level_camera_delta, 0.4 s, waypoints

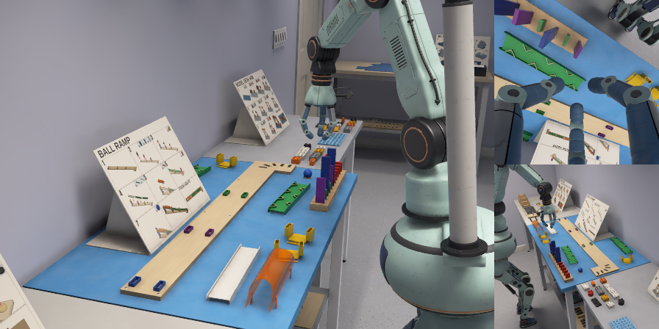R 220 438 1711, 0 100 -2, -30 -2 -95, 32, tips 0 -25 147, 21 12 146, -20 12 146. Base. Camera 679, 0 30 95, 100 -2 0

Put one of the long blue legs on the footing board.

R563534644501500500502t500500500i501501500m499501500 B500500500
